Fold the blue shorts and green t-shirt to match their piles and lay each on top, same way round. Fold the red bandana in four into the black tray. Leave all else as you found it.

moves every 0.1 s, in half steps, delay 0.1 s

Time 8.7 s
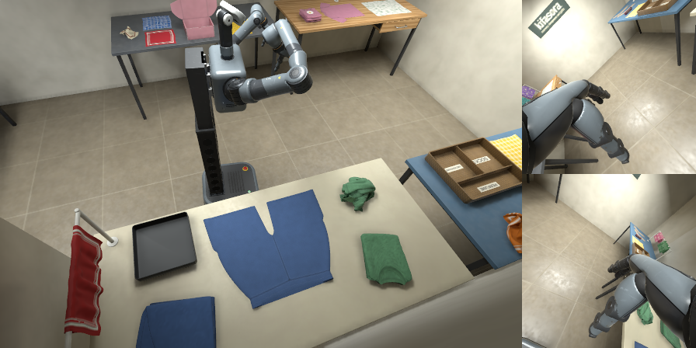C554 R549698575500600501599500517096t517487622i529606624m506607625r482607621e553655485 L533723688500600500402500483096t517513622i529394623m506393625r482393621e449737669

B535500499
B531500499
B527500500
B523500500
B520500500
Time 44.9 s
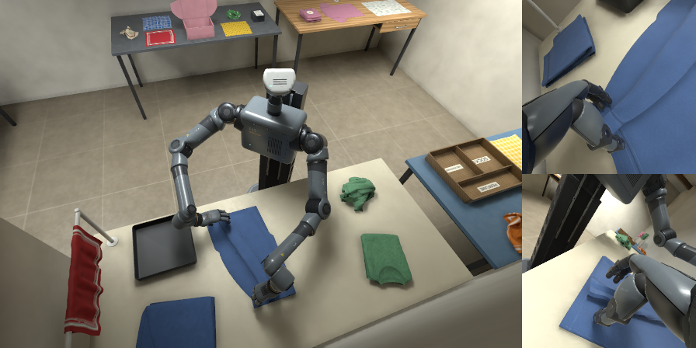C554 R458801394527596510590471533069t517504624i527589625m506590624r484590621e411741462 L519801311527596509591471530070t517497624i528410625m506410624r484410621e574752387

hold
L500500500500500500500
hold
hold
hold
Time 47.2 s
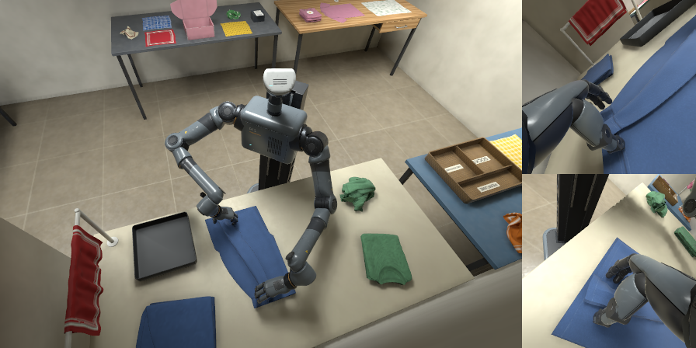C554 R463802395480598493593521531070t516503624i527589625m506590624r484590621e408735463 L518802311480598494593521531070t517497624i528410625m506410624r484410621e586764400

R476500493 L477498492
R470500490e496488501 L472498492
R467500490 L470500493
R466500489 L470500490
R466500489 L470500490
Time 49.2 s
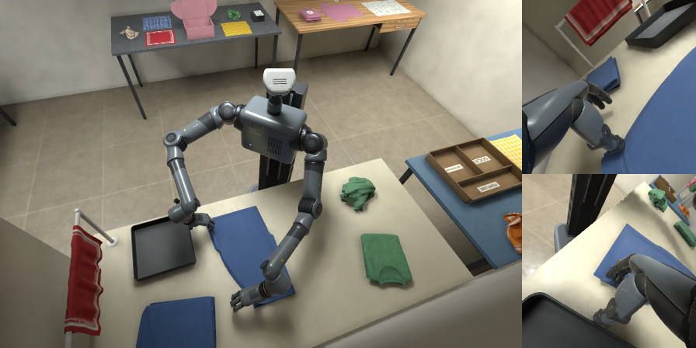C554 R435802387480598494593521531069t517504624i527590625m506590624r484590621e407731463 L494802303480598494593521531070t517497624i528410625m506410624r484410621e566756390

hold
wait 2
R500496500 L500496500
R500484500e499480499 L500484500e503486500
R500468500e497464500 L500466500e503470500
R501454501e499458501 L501452501e503462500
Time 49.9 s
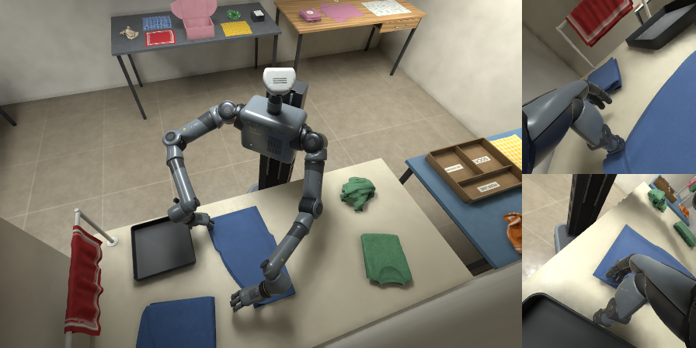C554 R435798387480598494593521531069t517504624i527590625m506590624r484590621e406727463 L494798303480598494593521531070t517497624i528410625m506410624r484410621e566753390

R501452501e499458501 L501452501e503462500
R500458500e499462501 L501460501e501462501
R500464500e501464501 L499464501e501462501
R500464500e500462500 L497464500e500462500
R501464501e500464500 L500464500e500464500
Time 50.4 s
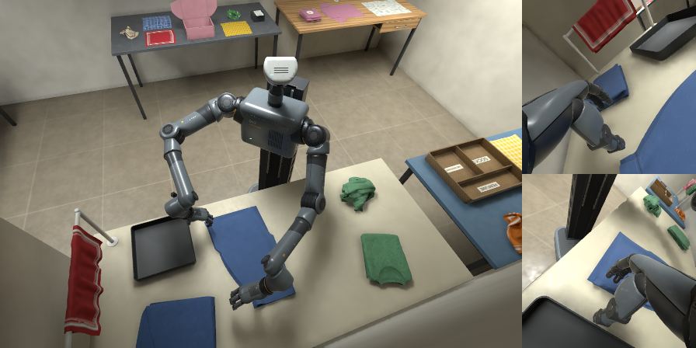C554 R435786387480598494593521531069t517504624i527590625m506590624r484590621e406716463 L494786303480598494593521531070t517497624i528410625m506410624r484410621e567742390

R501468501e500466500 L501468501e499464501
R500482500e503472500 L501480501e497468503
L500494500
R500500500
hold
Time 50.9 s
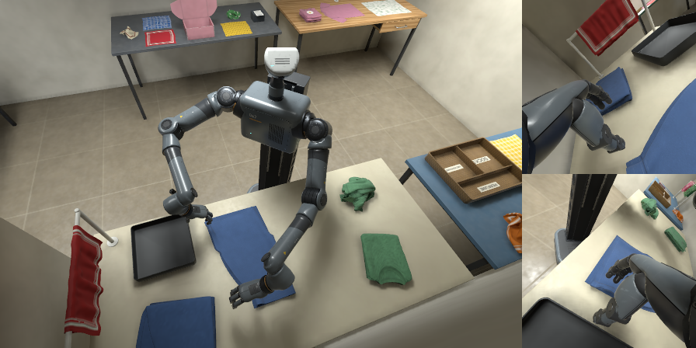C554 R435782387480598494593521531069t517504624i527590625m506590624r484590621e407711463 L494782303480598494593521531070t517497624i528410625m506410624r484410621e566736390

hold
hold
R508498500499508499500t500495500i500505500m500505500r500505500 L506498508500496500500t500505500i500495500m500495500r500495500
R516500498499516499500 L511500517500492500500
R524500498499524499500 L520502525501488499500t500504500
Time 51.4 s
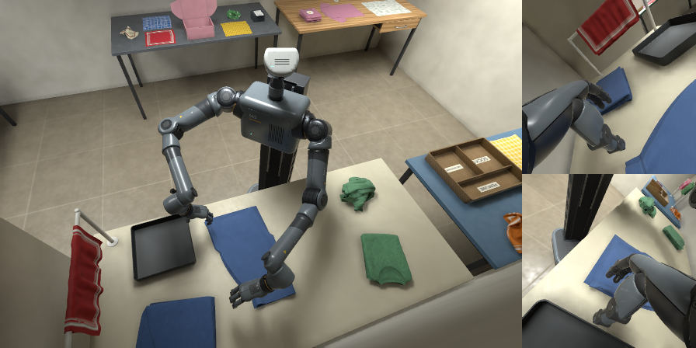C554 R436782387481598495595520526077t516500624i528593625m506594625r483593621e406711464 L495782305480598493592521534077t517500624i528406625m506407625r483407621e569739392

R531498497496530499500 L524500532503486497500m500498500
R533498498496532499500 L527500535503486497500
R533500498497532497500 L527502535501486499500
R531500497497532497500 L526502534501486499500
R531500497496532496500 L524502532504486499500
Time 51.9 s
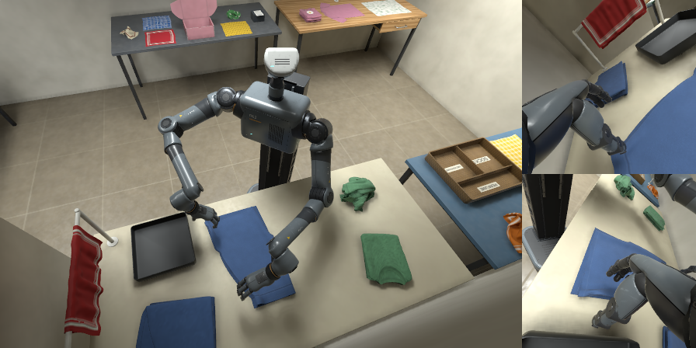C554 R445781386481598498598519496079t516499624i528594625m506595624r483595621e405712467 L503782314484598492587518547080t517502624i528405625m506405625r483405621e579748402

R531500497496532496500 L524502532504484499500
R531500497497532497500 L524502535503484497500
R531500497497532497500 L524500535503486497500
R531500497497532497500 L526500534503486497500
R531500497497532497500 L526502534503486497500
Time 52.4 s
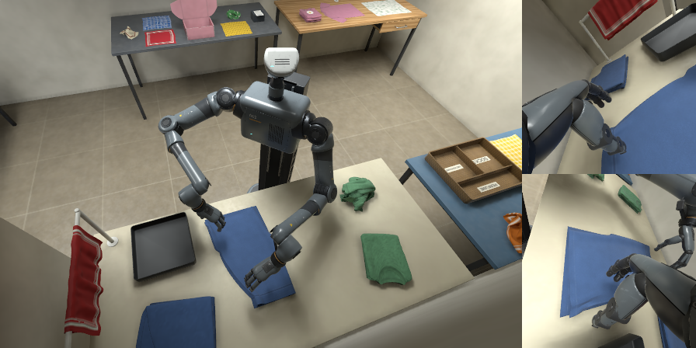C554 R454782385484599501592515465079t516499624i528594625m506595624r483595621e404714471 L510782324487599493579515560080t517502624i528405625m506405624r483405621e586753412

R531500497497532497500e499504507 L526502534503486497500
R533500498497530497500e499504507 L524502532503484497500
R531500497496530499500 L524502532504484499500
R531500497496532499500 L526502534504486499500
R533498496496532496500 L526500534503486497500
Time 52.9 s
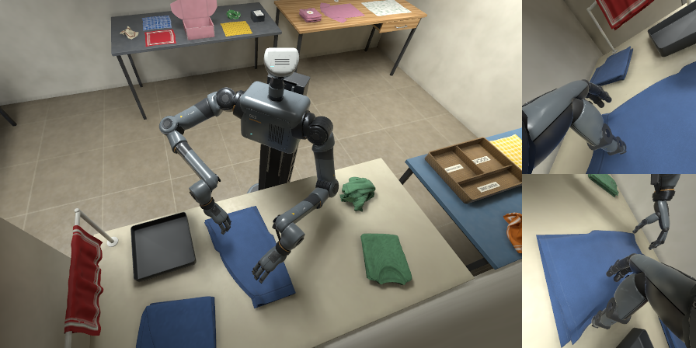C554 R462782384487599502578512438079t516499624i528594625m506595624r483595621e405717473 L517783333489599494570512571080t517502624i528405625m506405624r483405621e591758422

R533500498496532496500 L524500532503486497500
R531500497497532497500 L524502532503486497500
R533500498497532497500 L526502534503484497500
R531500497497532497500 L526502534503484497500
R533500496497532497500 L524502532503486497500
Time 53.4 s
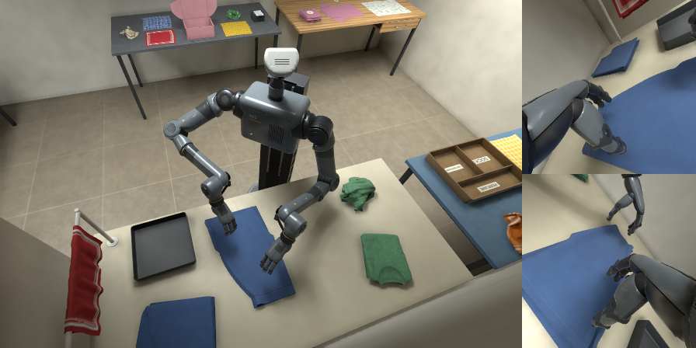C554 R471782383491600503555508417079t516499624i528594625m506595624r483595621e408725473 L524783342493600494559509581080t517502624i528405625m506405624r483405621e594760433

R531500497496532499500 L524502532503486497500
R531500497496532499500 L526502534503486497500
R531500497497532497500 L526500534503486497500
R533500498497532497500 L526500534503484497500
R533500498497532497500 L524502532503484497500
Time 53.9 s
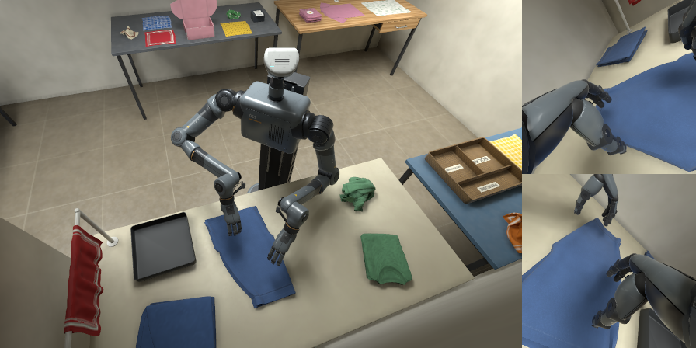C554 R480782382495600503527504404079t516499624i528594625m506595624r483595621e415735472 L531783352496600496547506588080t517502624i528405625m506405624r483405621e597762444

R531500497496532499500 L524502532503486497500
R531500497496532499500 L526502534503486497500
R531500497497532497500e534526483 L527502532503484497500
R531500497497532497500e537522480 L526502531503484497500
R531498497497532497500 L524502532503486497500
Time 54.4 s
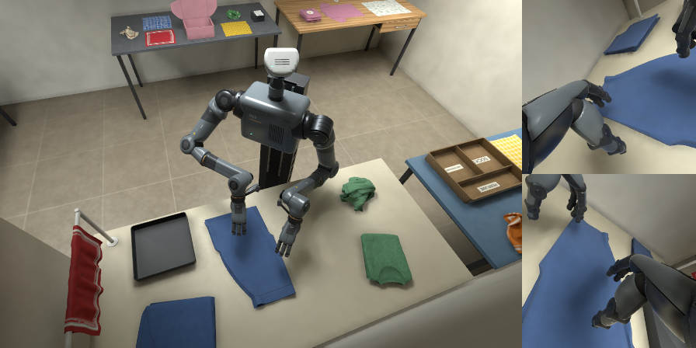C554 R489782381498600501495501400079t516499624i528594625m506595624r483595621e425744468 L538784361498600498533503594080t517502624i528405625m506405624r483405621e598762455

R531500497497530497500 L524500532504486499500
R525500497497524500500 L520500525504488499500
R516500498499516501500 L513502515501492499500
R508500500500508500500 L506502508
hold
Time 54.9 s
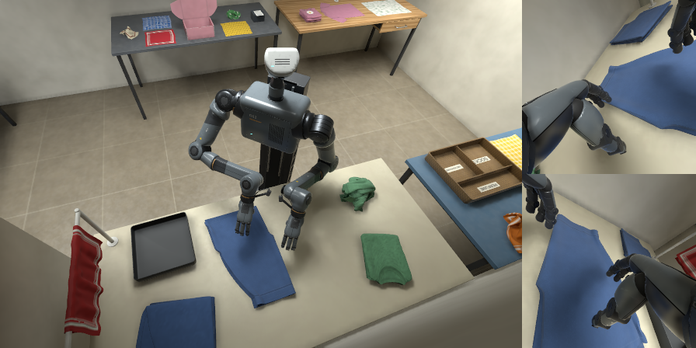C554 R495782381500600500475500403079t516499624i528594625m506595624r483595621e433748465 L543784367499600499524501597080t517502624i528405625m506405624r483405621e598761462

hold
hold
B500500497
B500500490
B500500480
R497500500 L497500500 B500500469
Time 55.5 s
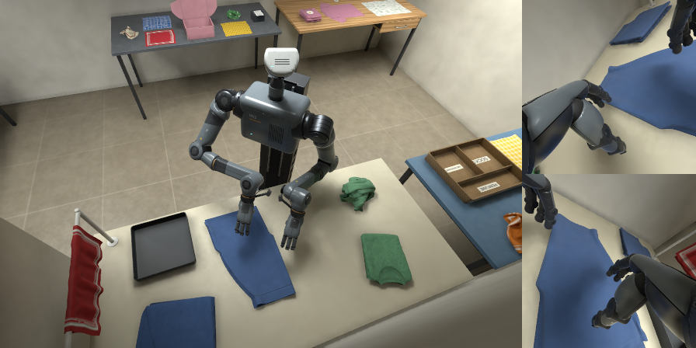C554 R493782381499600500474500403079t516499624i528594625m506595624r483595621e433748468 L541784367499600500526501596080t517502624i528405625m506405624r483405621e598761460

B500500459
B500500451
R499500501 L499498501 B500500444
R499500501 L499498501 B500500437
B500500431
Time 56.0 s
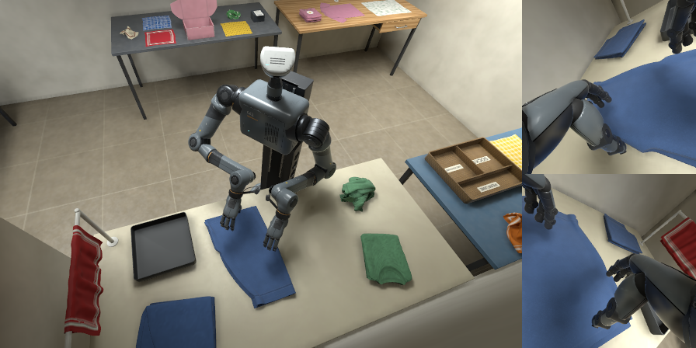C554 R474782389499600500457500410079t516499624i528594625m506595624r483595621e430748487 L518784367499600500543501590080t517502624i528405625m506405624r483405621e590761447

B500500427
B500500423
L499500501 B500500421
B500500420
B500500422
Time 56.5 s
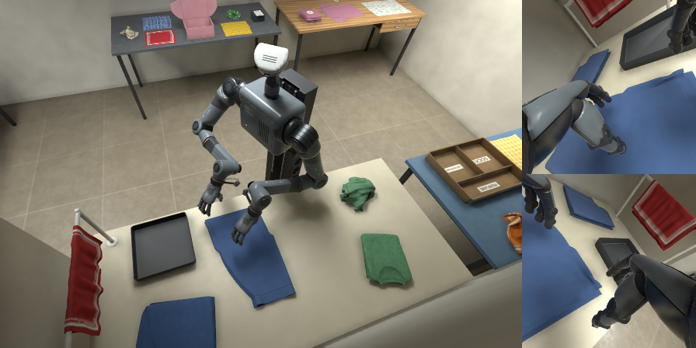C554 R447782409500600500433500426079t516499624i528594625m506595624r483595621e433748516 L483784375499600500567501574080t517502624i528405625m506405624r483405621e574761431

L500500500 B500500424
B500500428
B500500432
B500500439
B500500446
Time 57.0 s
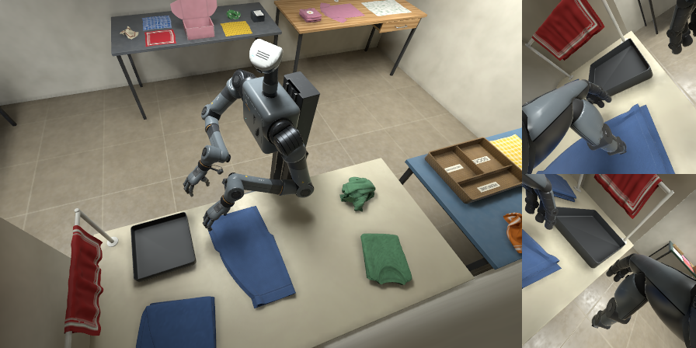C554 R427782435500600500415500447079t516499624i528594625m506595624r483595621e443748540 L452784392499600500585501553080t517502624i528405625m506405624r483405621e557761420

L501500499 B500500455
B500500463
B500500473
R501500499 L501500499 B500500483
L503500497 B500500493
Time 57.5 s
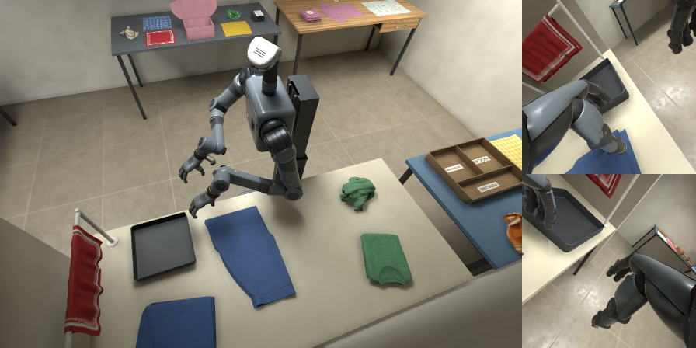C554 R420782450500600500408500460079t516499624i528594625m506595624r483595621e450748551 L439784404499600500592501540080t517502624i528405625m506405624r483405621e547761417

hold
R500500497
hold
hold
hold
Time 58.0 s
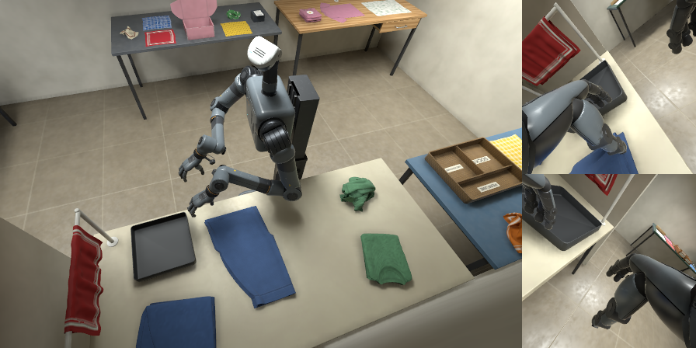C554 R420782451500600500408500461079t516499624i528594625m506595624r483595621e450748551 L438784404499600500592501539080t517502624i528405625m506405624r483405621e547761417

B502500500
B510500500
B521500500
B532500500
B542500500
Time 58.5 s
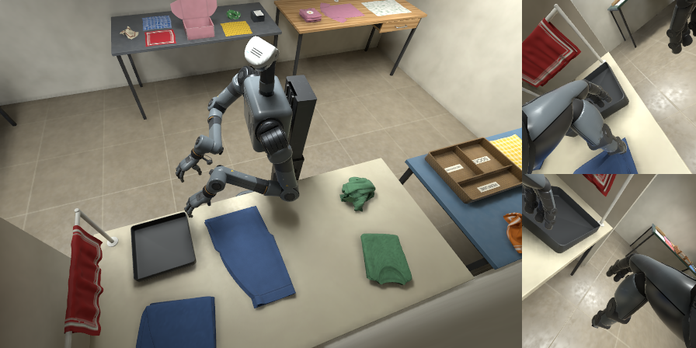C554 R413781449499600500408499461079t516499624i528594625m506595624r483595621e442748549 L431784402499600500592501539080t517502624i528405625m506405624r483405621e539761416

B550500500
B557500501
B561500501
B564500501
B564500501
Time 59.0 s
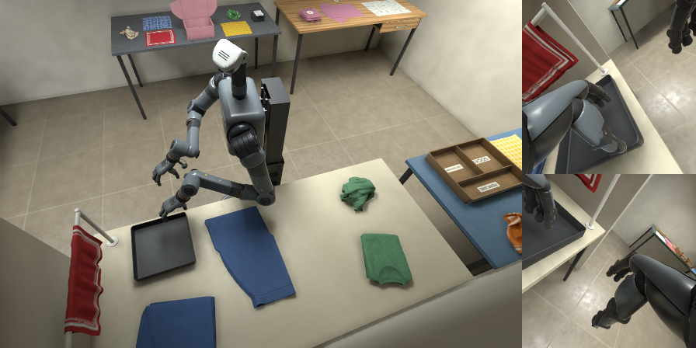C554 R381782442499600500408500460079t516499624i528594625m506595624r483595621e411748542 L399784396499600500592501539080t517502624i528405625m506405624r483405621e508761409

B562500501
B558500501
B552500501
B545500500
B535500500
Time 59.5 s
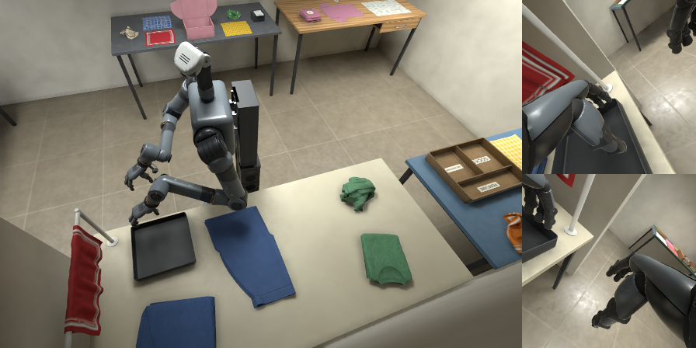C554 R351782435500600500408500460079t516499624i528594625m506595624r483595621e381748535 L369785389500600500592500540080t517502624i528405625m506405624r483405621e479761402

B524500500
B513500500
hold
hold
hold
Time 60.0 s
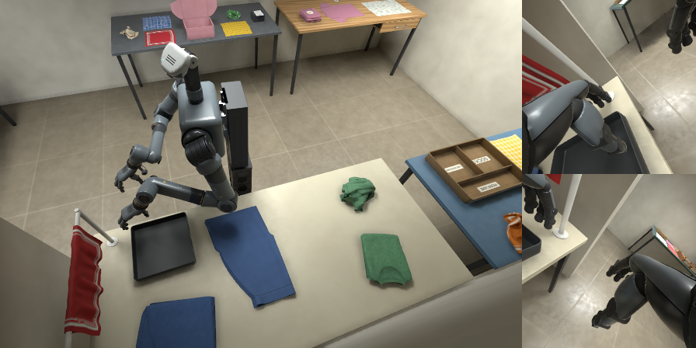C554 R345782434500600500408500460079t516499624i528594625m506595624r483595621e374748534 L363784387499600500592501540080t517502624i528405625m506405624r483405621e472761401

hold
hold
hold
hold
hold
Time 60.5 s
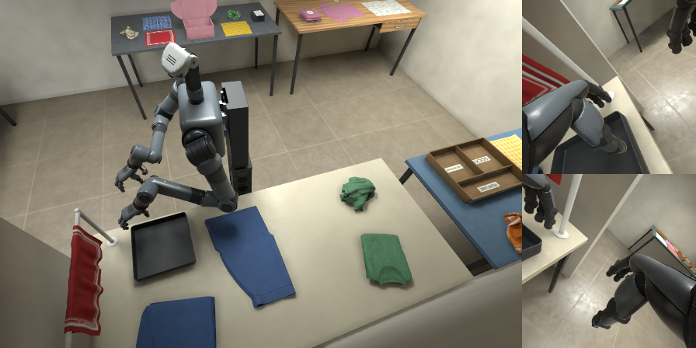C554 R345782434500600500408500460079t516499624i528594625m506595624r483595621e374748534 L363784387499600500592501540080t517502624i528405625m506405624r483405621e472761401

B500500502
B500500506
B501500513
B502500521
R501500499 L501500499 B502500529
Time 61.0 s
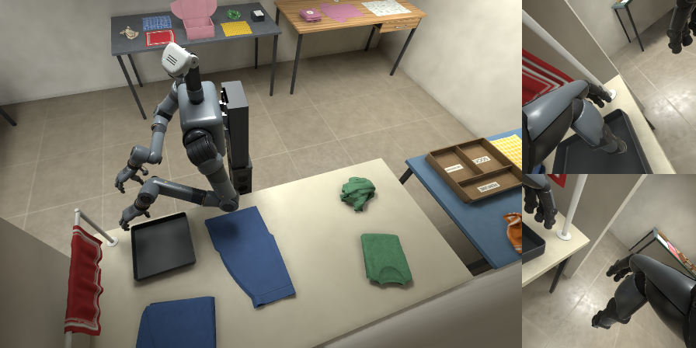C554 R346782430499600500410500457079t516499624i528594625m506595624r483595621e372748531 L366784384499600500590501543080t517502624i528405625m506405624r483405621e474761402

B502500535
R501500499 L501500499 B503500541
B504500546
B504500552
B504500557
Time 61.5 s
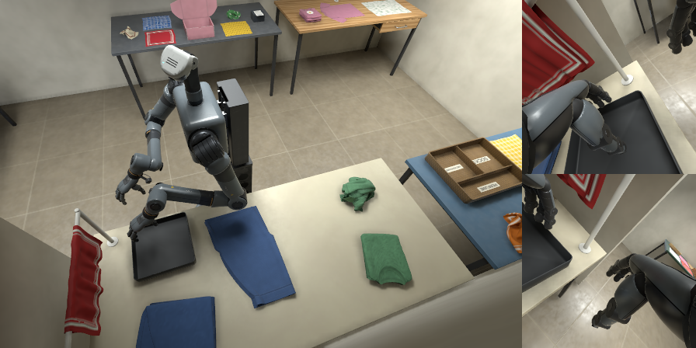C554 R353782413500600500418500443079t516499624i528594625m506595624r483595621e362748516 L380784371499600500582501557080t517502624i528405625m506405624r483405621e484761406

R501500499 L501500499 B504500562
B504500566
B505500570
B506500574
L500500500 B506500578
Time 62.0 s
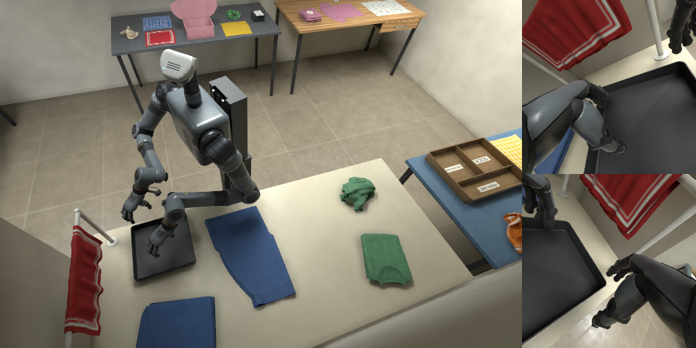C554 R370782388499600500435500424079t516499624i528594625m506595624r483595621e352748491 L407784355499600500565501576080t517502624i528405625m506405624r483405621e498761415

B505501580
R501498499 B505501582
R503498500 B506501583
B506501583
L500500500 B506501583
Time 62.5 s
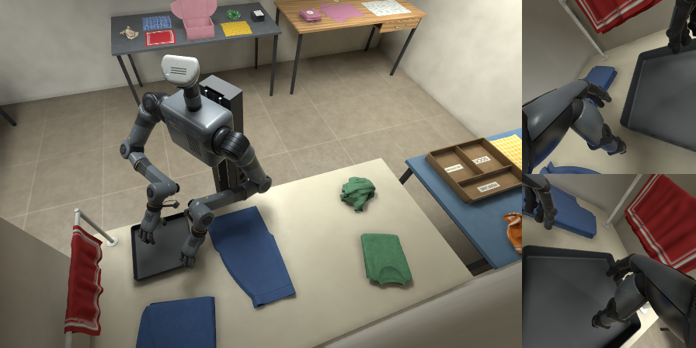C554 R398782366499600500462500407079t516499624i528594625m506595624r483595621e349748458 L443784345499600500538501592080t517502624i528405625m506405624r483405621e512761431

B506501583
B506501582
B506501580
B505501577
B505501574
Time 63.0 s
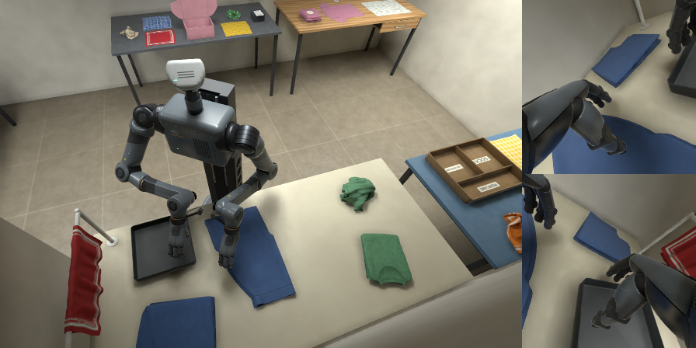C554 R431782353500600500492500400079t516499624i528594625m506595624r483595621e356748425 L481784348500600499508501600080t517502624i528405625m506405624r483405621e519761451

B505501571
B505501567
B504500563
B504500557
B504500553
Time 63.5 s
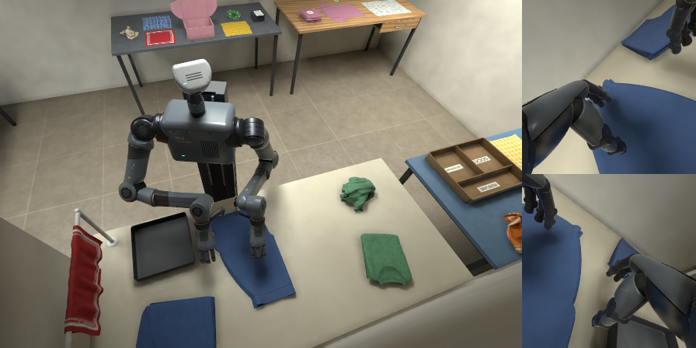C554 R460782350500600500518500402079t516499624i528594625m506595624r483595621e369748402 L509784358500600499483501598080t517502624i528405625m506405624r483405621e520761467

R497500500 B503500547
L499500499 B502500541
B502500535
B502500529
L497500500 B502500522
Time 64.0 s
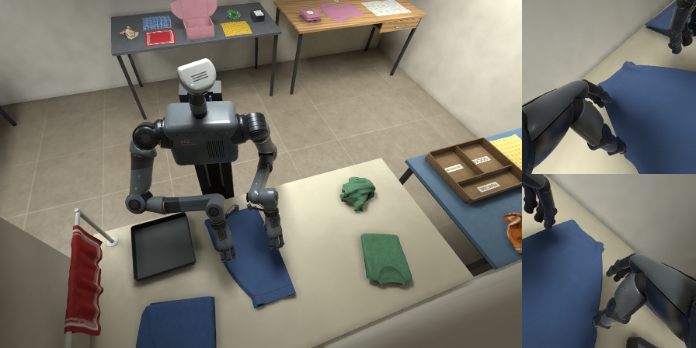C554 R477782352500600499532500405079t516499624i528594625m506595624r483595621e379748390 L524784367500600499468501595080t517502624i528405625m506405624r483405621e519761477

B501500515
R497500500 L499500499 B500500508
hold
hold
hold
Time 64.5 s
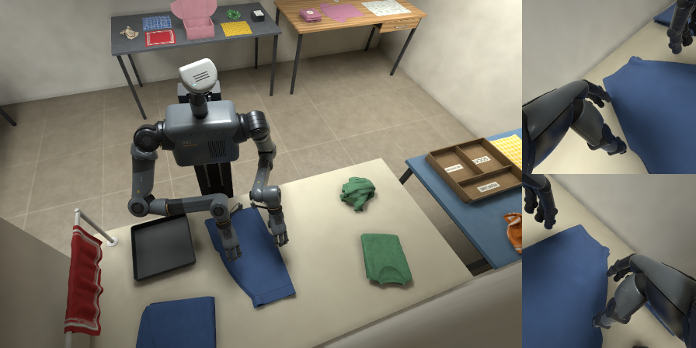C554 R480782353500600499535500406079t516499624i528594625m506595624r483595621e381748388 L527785369500600499465501594080t517502624i528405625m506405624r483405621e519761479

hold
R493510501 L490508501
R484522504 L480516503
R479532504500502500500 L470526504500502500500
R479538504 L467534504
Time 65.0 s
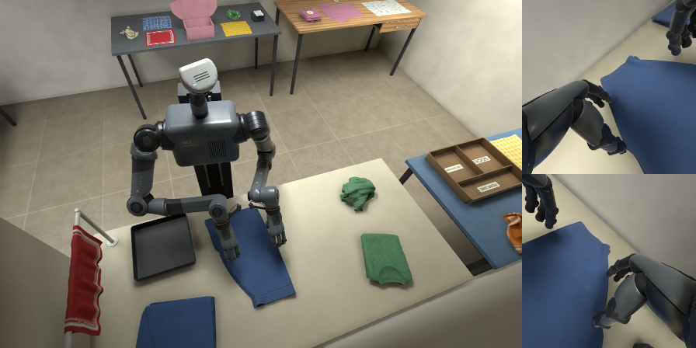C554 R477786354500600499535500406079t516499624i528594625m506595624r483595621e378749390 L523788370500600499466501594080t517502624i528405625m506405624r483405621e517761480

R482544504501502499500 L475538503501502499500
R489546503501504499500 L484540502
R494548503 L493542501501502501500
R497546503e497504506 L497542503
R500538503 L500532503
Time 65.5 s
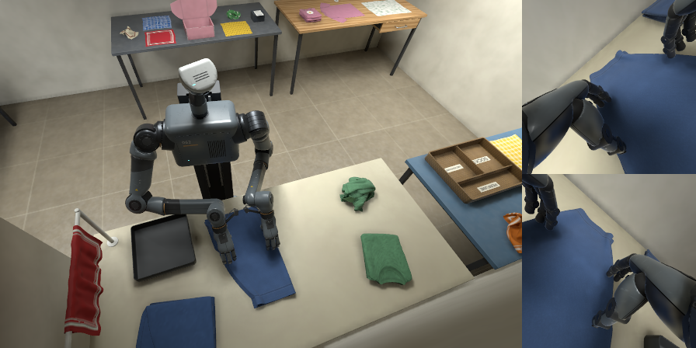C554 R474799355500600500533500405079t516499624i528594625m506595624r483595621e375751394 L519799371500600501467499594080t517502624i528405625m506405624r483405621e514760482

R500526500 L501522501
R500512500 L500512500
hold
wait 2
R500502500 L500502500
R500506500 L500506500
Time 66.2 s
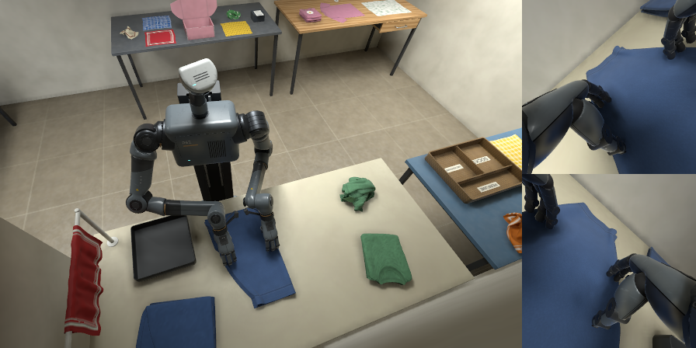C554 R474802355500600500533500405079t516499624i528594625m506595624r483595621e376752394 L519802371500600500467500594080t517502624i528405625m506405624r483405621e514760483

R500508500 L500508500
R500508500 L499508501
R500508500 L499508501
R500508500 L500508500
R499508501 L500508500
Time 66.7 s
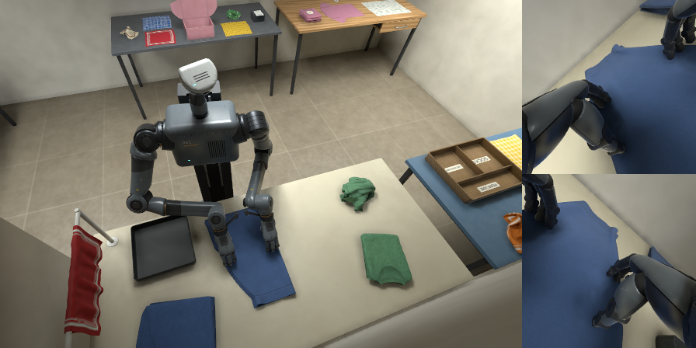C554 R474805355500600500533500405079t516499624i528594625m506595624r483595621e376752395 L519805371500600500467500594080t517502624i528405625m506405624r483405621e514760483

R500508500 L500508500
R500508500 L500508500
R500508500 L500508500
R500508500 L500508500
R499508501 L500510500
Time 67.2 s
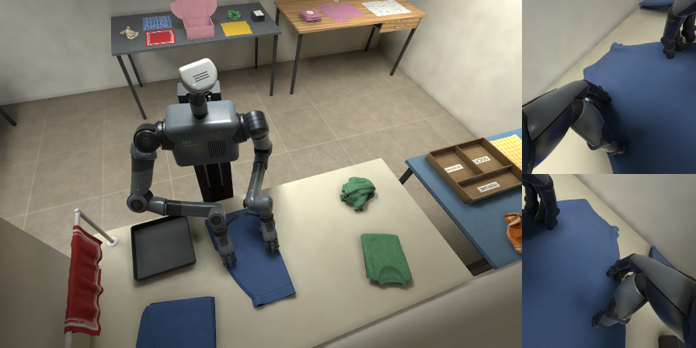C554 R474806355500600500533499405079t516498624i528594625m506595624r483595621e376753395 L519807371500600500467500594080t517502624i528405625m506405624r483405621e513760483

R500508500 L500510500
R500510500t501500500 L500510500
Rm500499501r500496500 Lt500499500m500501500r500504500
Rt501511501i500495500m500496500r500494500 Lt500489501i500506500m500504500r500505500
Rt501522501i499489501m500493500 Lt501478501i499511501m500507500
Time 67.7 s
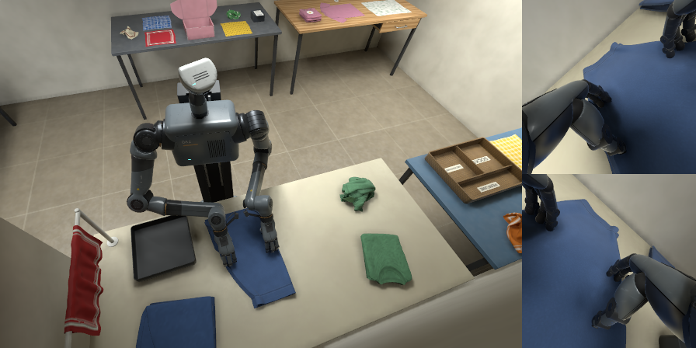C554 R474806355501600499533499405080t516498624i528594625m506595624r483593621e376753395 L519807371500600500467501594080t517502624i528405625m506405624r483407621e513760483

Rt501529500i499485501m500491500 Lt501471500i499515501m500509501r500504500
Rt502535496i499481500m500488500r500497500 Lt502466496i499518500m500511500r500504500
Rt502525495i499485498m500490499r500495500 Lt502476496i499515499m500510500r500505500
Rt502520494i499482497m500485499r501491500 Lt502482495i499516497m500514499r501509500
Rt500506497m500486499r501487500 L501508501t501495498i499512498m500513499r501513500
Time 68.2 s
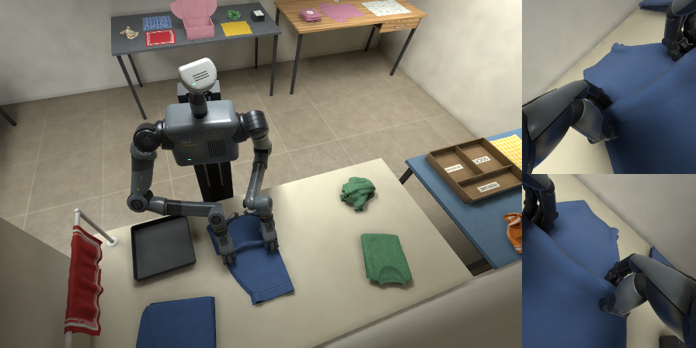C554 R474806355501600499533499406028t518534621i526576625m506581623r484586621e376753395 L519807370500600500467500594031t518468622i526423625m506418624r484414621e513760483

Rt500499500i499492499m500491500r501490500 Lt500501500i499508499m500509500r501510500
Rt499487503i500504501m500502501r500498500 Lt499512503i500497501m500499501r500502500
Rt499477504i501513502m500511502r499507500 Lt499522503i501488501m500491501r499493500
Rt499475503i501516501m500513501r499509500 Lt499523503i501486501m500489501r499491500
Rt499478501i501516500m500512501 Lt499521501i501486500m500489501
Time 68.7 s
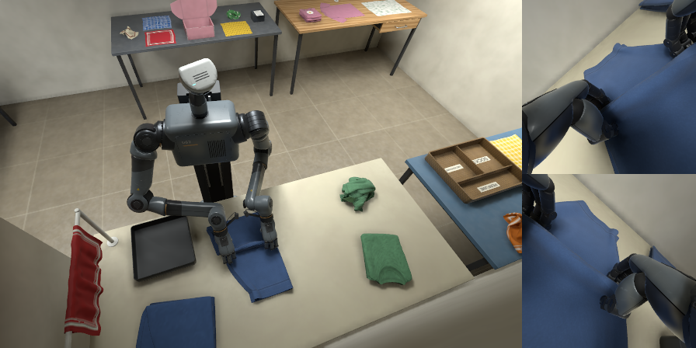C554 R474806355501600499533499406035t517524623i526574625m506577624r484580621e376753395 L519807371500600500467500594037t517477623i526425625m506423624r484420621e513760483

Rt499483500i501512500m500509501 Lt499516500i501490500m500492501
Rt500488500i501509500m500506501 Lt500512499i501493499m500494500
Rt500492500m500505501
Rt500505500i500499500m500501500r500495500 Lt500499500i500499500m500499500r500504500
Rt501521499i499490500m500495500 L501508499t501484500i499508500m500504500r500505500
